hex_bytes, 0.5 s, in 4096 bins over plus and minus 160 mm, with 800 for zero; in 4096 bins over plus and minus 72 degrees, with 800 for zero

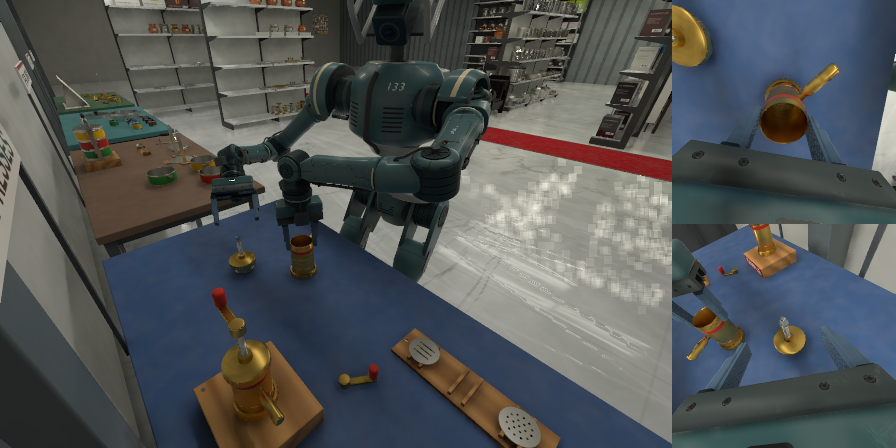R -275 413 709, 21 55 -81, -97 0 -25, 94. L -93 447 638, 0 100 0, 96 0 27, 59. Base. Camera 545, 0 52 85, 100 1 0

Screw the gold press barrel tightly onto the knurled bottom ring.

8008008008008008002518027F8805802801EA58AC800800800
